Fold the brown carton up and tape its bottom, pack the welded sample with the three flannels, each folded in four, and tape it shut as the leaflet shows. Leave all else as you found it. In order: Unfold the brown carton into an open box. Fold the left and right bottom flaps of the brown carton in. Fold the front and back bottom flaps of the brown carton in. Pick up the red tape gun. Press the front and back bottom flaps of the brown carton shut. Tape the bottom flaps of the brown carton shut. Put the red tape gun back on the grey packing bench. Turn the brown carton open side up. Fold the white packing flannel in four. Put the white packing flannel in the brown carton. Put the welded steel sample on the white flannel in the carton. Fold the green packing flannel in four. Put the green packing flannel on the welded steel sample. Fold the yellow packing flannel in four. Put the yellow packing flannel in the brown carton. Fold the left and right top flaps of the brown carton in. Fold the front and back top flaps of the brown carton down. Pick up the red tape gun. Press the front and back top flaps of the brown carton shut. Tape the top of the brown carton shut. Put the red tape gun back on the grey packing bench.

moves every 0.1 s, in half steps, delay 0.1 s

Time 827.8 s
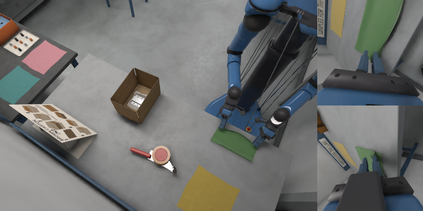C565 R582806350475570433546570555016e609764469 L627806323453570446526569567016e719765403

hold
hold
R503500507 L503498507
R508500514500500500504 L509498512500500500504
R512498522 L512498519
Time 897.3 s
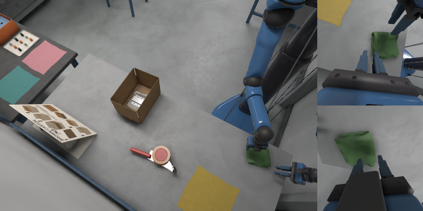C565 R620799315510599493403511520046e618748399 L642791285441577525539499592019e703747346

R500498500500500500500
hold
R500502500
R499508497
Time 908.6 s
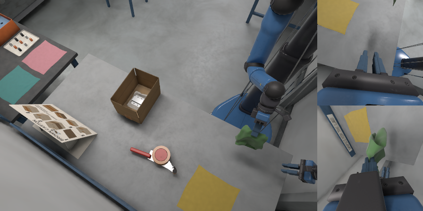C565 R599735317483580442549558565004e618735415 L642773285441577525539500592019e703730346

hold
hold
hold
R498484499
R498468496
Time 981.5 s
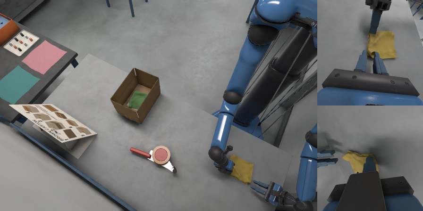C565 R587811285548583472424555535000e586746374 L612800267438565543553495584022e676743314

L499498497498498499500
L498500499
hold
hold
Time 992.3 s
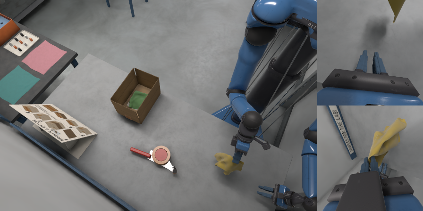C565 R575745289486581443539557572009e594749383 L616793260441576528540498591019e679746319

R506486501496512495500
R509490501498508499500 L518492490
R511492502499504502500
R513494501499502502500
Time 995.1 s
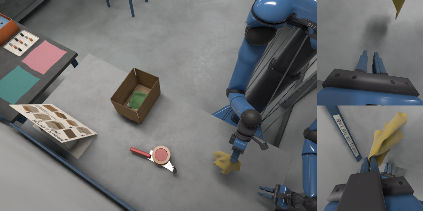C565 R573743289483580442549558565008e594749382 L616792259441577526540499592019e679746319

hold
hold
hold
hold
hold
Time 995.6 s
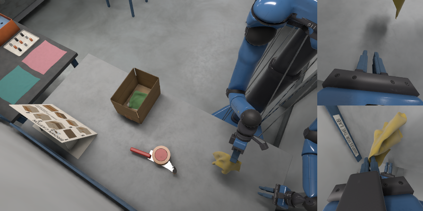C565 R573743289483580442549558565008e594749382 L616792259441577526540499592019e679746319

hold
hold
hold
hold
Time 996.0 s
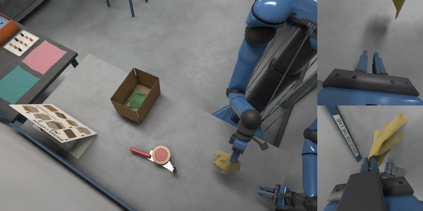C565 R573743289483580442549558565008e594749382 L616792259441577526540499592019e679746319

hold
hold
hold
hold
hold
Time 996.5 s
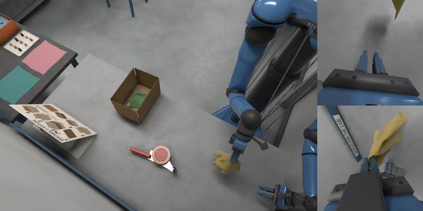C565 R573743289483580442549558565008e594749382 L616792259441577526540499592019e679746319

hold
hold
hold
hold
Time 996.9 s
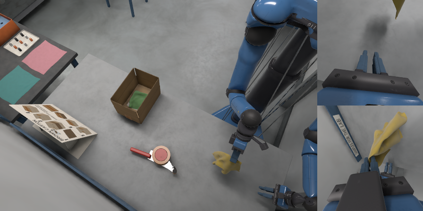C565 R573743289483580442549558565008e594749382 L616792259441577526540499592019e679746319

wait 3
L511490497497502501500
L501488506493508500500
L487486518490514501500
L473490528488520500500
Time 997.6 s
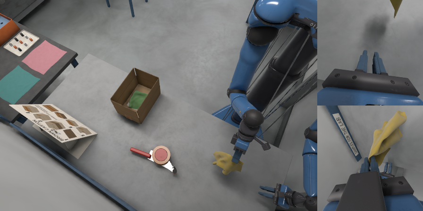C565 R575743289483580442548558565008e594749382 L616791259442577526542501591019e679746319

L472494530485526498500
L481494523480528497503
L493496519482528498500
L505496519481528500500
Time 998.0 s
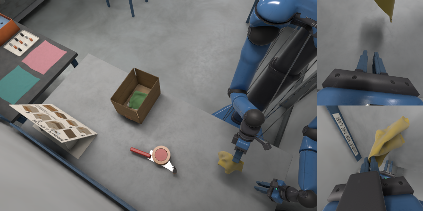C565 R575743289483580442548558565008e594749382 L611789265449582526560513579020e677746322

R506496499500500500500 L511494516481530500500
L511494516482530498500
R502498501 L507496516482528498500
L506498518481528500500
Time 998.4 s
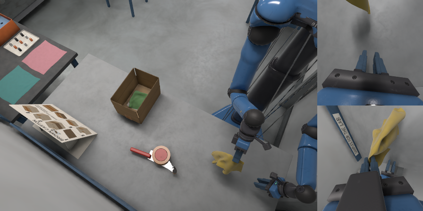C565 R575742289483580442549558565008e594749382 L613788269454585525574521563022e676747324

L504496517481528500500
L504496517482528498500
L507496516482528498500
L509496515482528498503
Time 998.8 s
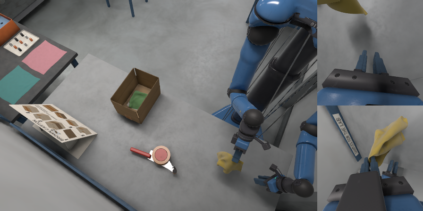C565 R575742289483580442549558565008e594749382 L614788272460589522586528542022e677748328

L507496516482530498500
L505496515479530499500
L505496515479528499500
L505496515482528498500
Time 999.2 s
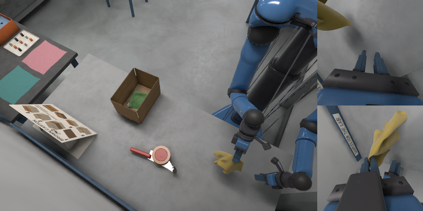C565 R575742289483580442549558565008e594749382 L616787276466593516594532513025e678749332

L507496516482528498500
L507496516481528500500
L505496515481528500500
L505496515482528498503
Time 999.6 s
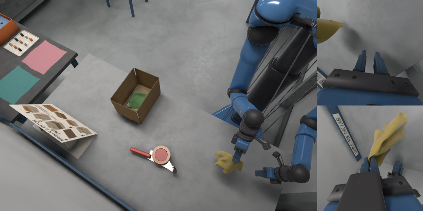C565 R575742289483580442549558565008e594749382 L617786280469595510594532488025e680750336

L505496515482530498500
L505496515482528498500
L505496515482528498500
L505496515481528500500
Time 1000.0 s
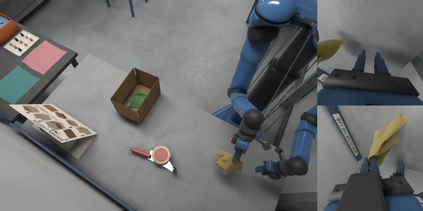C565 R575742289483580442549558565008e594749382 L618785283472596503589527463028e682751340

L505494515481528500500
L505494515482528498500
L503496514480528497500
L503496514481528500500
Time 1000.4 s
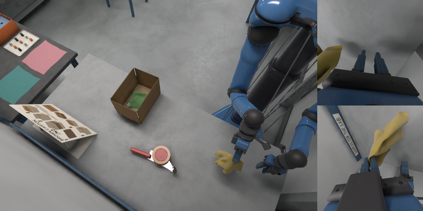C565 R575742289483580442549558565008e594749382 L619784286472596495578519441028e686752345

L504496512484526499500
L503496511487522499500
L502496508488516500500
L503498507493512500500
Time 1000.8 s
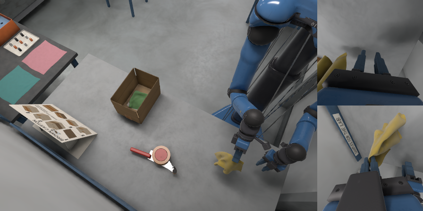C565 R575742289483580442549558565008e594749382 L619784288472595489567511427028e689752349

hold
hold
hold
hold
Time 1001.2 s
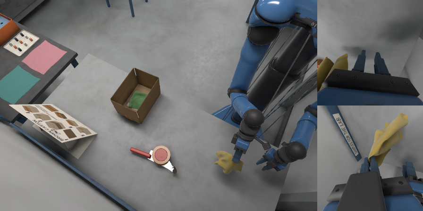C565 R575742289483580442549558565008e594749382 L620784289471595487563509423028e691752351

hold
hold
hold
hold
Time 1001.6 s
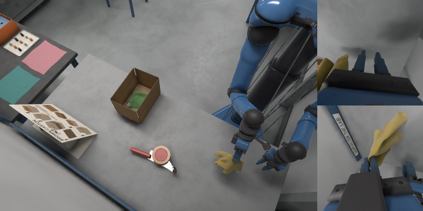C565 R575742289483580442549558565008e594749382 L620784289471595487563509423028e691752351

hold
hold
hold
hold
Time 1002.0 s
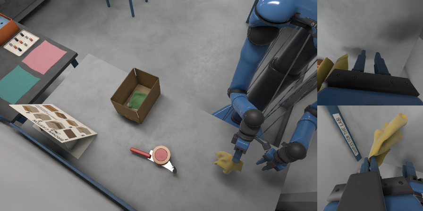C565 R575742289483580442549558565008e594749382 L620784289471595487563509423028e691752351

hold
hold
hold
hold
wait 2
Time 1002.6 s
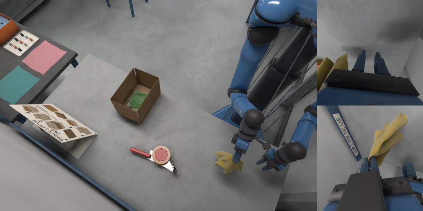C565 R575742289483580442549558565008e594749382 L620784289471595487563509423028e691752351

hold
hold
hold
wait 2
B497495500
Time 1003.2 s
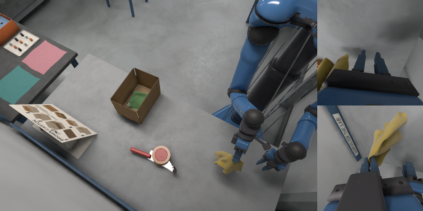C565 R575742289483580442549558565008e594749382 L620784289471595487563509423028e691752351

B493485500
L498498503498500499500 B489475500
B485468500
B482463500
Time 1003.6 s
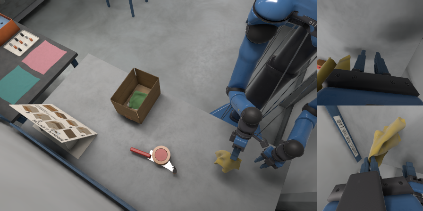C565 R572742293483580442548558566008e590749387 L617784293471595488563510423028e687752356

B481461500
B482463500
B484467501
B487474501
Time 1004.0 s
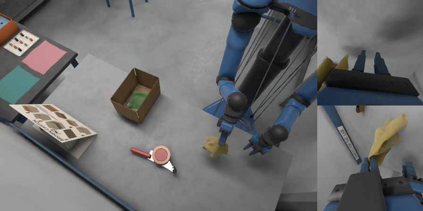C565 R560742311483579442549558565008e580749403 L605783311471595487563508423028e677752372

B491482500
B496492499
hold
hold
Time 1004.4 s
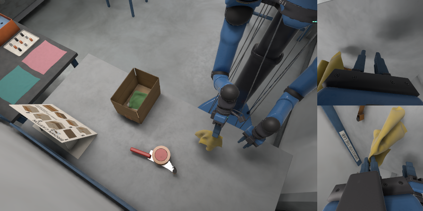C565 R555742319483579442549558565008e575749411 L600783319471595487563508423028e672752380

hold
hold
hold
hold
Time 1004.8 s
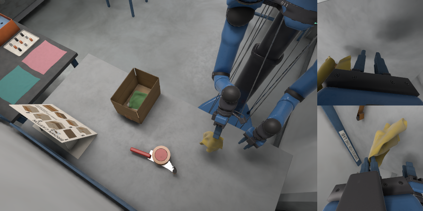C565 R556742317483580442549558565008e575749411 L601784317471595487563509423028e672752379

hold
R501502506
R504506512503500499500
R502510523
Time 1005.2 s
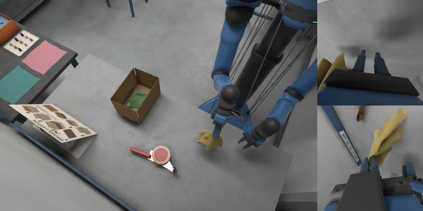C565 R556742318483580442549558565008e575749411 L601783318471595487563508423028e672752380

R502512532504500498500
R502514542505502496500
R503516544
R504520543504500498500
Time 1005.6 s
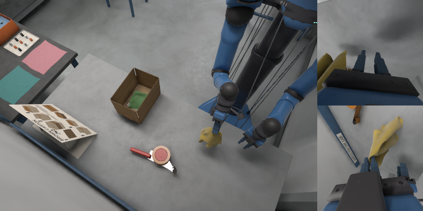C565 R556745324484581444550556567008e576750417 L601784318471595487563509423028e672752379

R505522541507500497500
R502530534508500495500
R499538525508498495500
R495544511508498495500
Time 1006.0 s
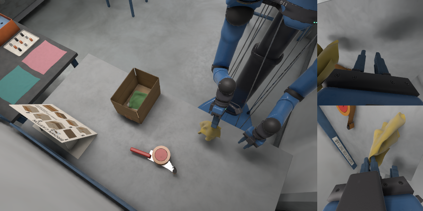C565 R557751334486584447552551569008e577751426 L601784318471595487563509423028e672752379

R491544499508498495500
R489540488507498497500
R488536478507500497500
R485536474507500497500
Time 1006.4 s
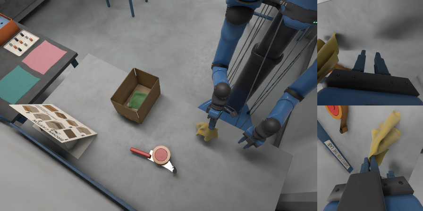C565 R555760334490587452552546572008e577752428 L601783318471595487563509423028e672752379

R485536474505498496500
R484534476505498496500
R486534477507498497500
R485534474507498497500
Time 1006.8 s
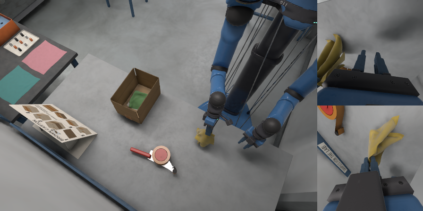C565 R552769328493590456553540575008e575751423 L601784318471595487563509423028e672752379

R485534474507500497500
R485534474505500496500
R487534475505498496500
R484534476507498497500
